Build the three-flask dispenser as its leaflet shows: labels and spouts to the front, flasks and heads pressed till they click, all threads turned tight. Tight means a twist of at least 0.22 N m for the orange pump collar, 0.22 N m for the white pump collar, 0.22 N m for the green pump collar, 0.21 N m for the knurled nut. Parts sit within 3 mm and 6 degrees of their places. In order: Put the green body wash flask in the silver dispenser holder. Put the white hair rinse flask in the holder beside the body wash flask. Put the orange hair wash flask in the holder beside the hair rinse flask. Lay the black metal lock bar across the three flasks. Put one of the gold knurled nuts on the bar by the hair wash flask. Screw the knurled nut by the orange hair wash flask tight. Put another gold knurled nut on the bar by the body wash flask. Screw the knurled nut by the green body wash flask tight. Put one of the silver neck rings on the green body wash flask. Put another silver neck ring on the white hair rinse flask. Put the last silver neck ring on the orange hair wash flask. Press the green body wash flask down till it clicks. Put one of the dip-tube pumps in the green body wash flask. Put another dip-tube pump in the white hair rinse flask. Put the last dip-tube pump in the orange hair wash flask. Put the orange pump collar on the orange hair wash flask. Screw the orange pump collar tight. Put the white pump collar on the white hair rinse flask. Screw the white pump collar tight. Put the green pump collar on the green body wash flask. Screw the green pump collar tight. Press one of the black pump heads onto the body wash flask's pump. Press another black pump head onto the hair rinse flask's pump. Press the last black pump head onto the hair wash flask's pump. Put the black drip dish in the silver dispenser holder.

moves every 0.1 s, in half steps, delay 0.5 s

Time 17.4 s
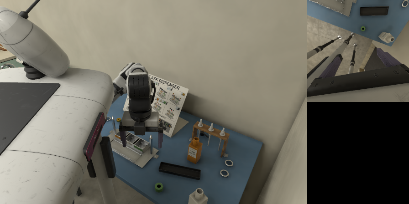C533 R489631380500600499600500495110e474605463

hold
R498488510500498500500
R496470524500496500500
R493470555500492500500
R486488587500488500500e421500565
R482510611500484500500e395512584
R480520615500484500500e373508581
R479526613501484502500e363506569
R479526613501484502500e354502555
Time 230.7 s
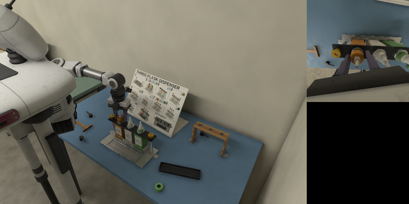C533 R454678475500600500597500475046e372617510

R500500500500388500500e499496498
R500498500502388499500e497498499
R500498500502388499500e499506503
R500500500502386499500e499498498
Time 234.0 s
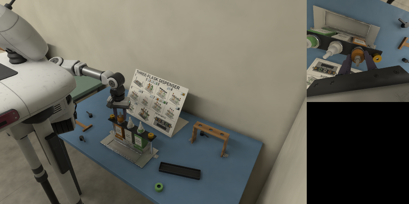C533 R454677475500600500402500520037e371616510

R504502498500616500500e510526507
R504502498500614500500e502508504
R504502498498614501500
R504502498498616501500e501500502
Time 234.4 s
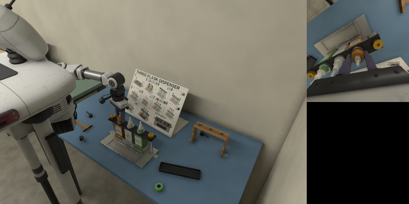C533 R454677475500600500444500583037e372626513

R504502498498616501500
R503502497497614499500e497496499
R504502498497614499500e497498499
R503502497498616501500
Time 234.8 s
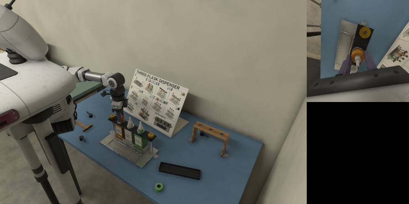C533 R454677475500600500520500598037e374631514

R501502497498616501500e500498500
R501502497498614501500
R501502497498614501500e501506502
R502502499498614501500e500498500
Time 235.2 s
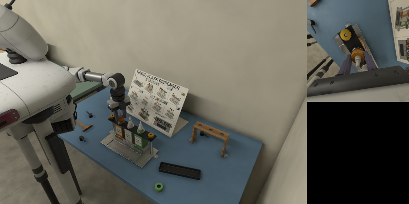C533 R454677475500600500584500554037e374632514

R501502497498614501500
R501502497498614501500e499490498
R502502499498614501500
R504500498498612501500e504514505
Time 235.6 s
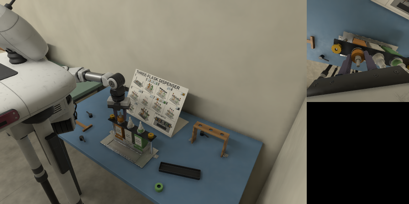C533 R454677475500600501597500477037e374632514

R504500498500602500500
R502500499499582498510
R499500498499542498509
R500500500500498500500
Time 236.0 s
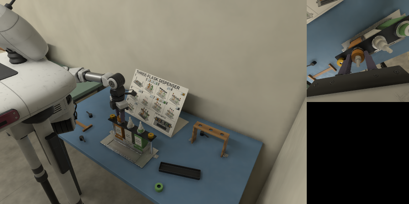C533 R454678475500600500552500414037e374632514

R502500499500456500500
R502500499500428500500
R500500500499406498500
R498500501500394500500
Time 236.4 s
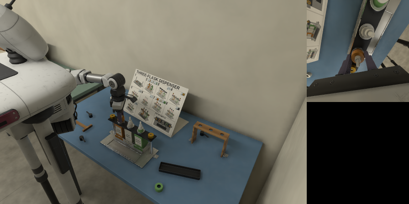C533 R454678475500600500490500401037e376636515

R498500501500388500500
R500500500500386500500
R500500500502386499500
R500500500502386499500
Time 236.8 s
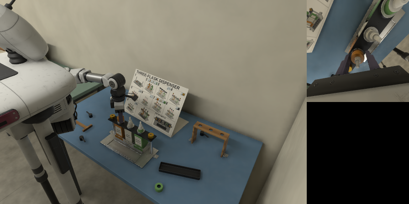C533 R454678475500600500523501403046e375634515

R500500500500386500500e490446483
R500500500499386498500
R500500500500386500500e493458484
R499500498500386500500e498488495
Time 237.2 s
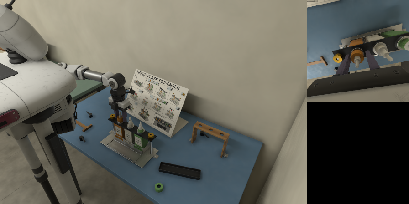C533 R454678475500600500585500448046e373626513

R500500500502386499500
R500500500502386499500e498502501
R498500501502386499500e497498499
R500500500500386500500e500512504
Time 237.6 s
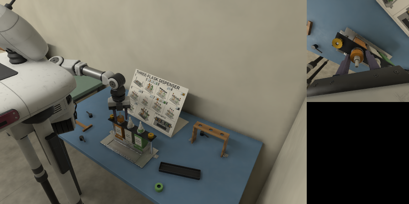C533 R454678475500600500597500525046e371615510

R501500502500386500500e499494498
R502500499502386499500e502508504
R500500500502386499500e499494498
R500500500502386499500e499508503
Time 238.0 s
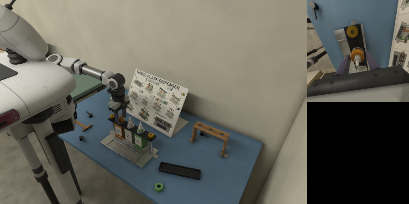C533 R454678475500600500549500587046e371612508

R498498501500386500500e498494496
R500500500500386500500e503510503
R500500500500386500500e501494497
R502500499502390499495e502508504
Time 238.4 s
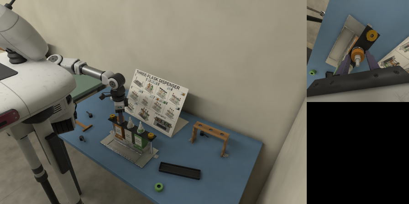C533 R454678475500600500481500598046e371612509

R500500500503400501500e503498501
R500500500500418500500
R500500500500450500500
R500500500500480500500
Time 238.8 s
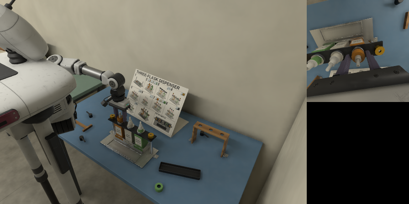C533 R454678475500600500411500546046e371613509

R500500500500496500495
hold
R500500500500500500495
hold
